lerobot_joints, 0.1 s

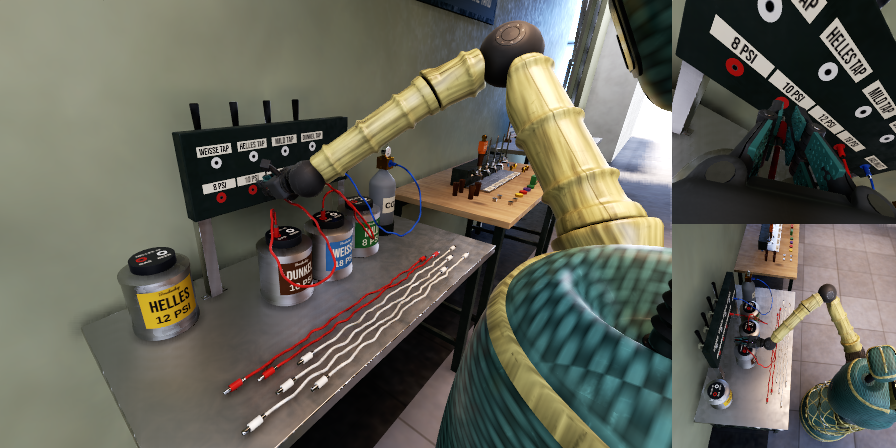R joints 142 23 33 110 -145 -50 -84, 906 -140 366, 95 -7 -29, 7 -90 43, 14. Torso joints 501. Base. Camera 81 315 638, 69 -61 -39, -66 -75 0
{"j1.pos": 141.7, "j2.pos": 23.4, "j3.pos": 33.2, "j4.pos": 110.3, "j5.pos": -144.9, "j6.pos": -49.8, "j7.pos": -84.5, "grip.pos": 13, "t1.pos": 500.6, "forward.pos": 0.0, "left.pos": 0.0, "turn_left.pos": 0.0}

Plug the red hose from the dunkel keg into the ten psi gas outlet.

{"j1.pos": 138.4, "j2.pos": 22.1, "j3.pos": 33.2, "j4.pos": 107.0, "j5.pos": -146.8, "j6.pos": -49.1, "j7.pos": -83.3, "grip.pos": 0, "t1.pos": 500.7, "forward.pos": 0.1, "left.pos": 0.0, "turn_left.pos": 0.0}
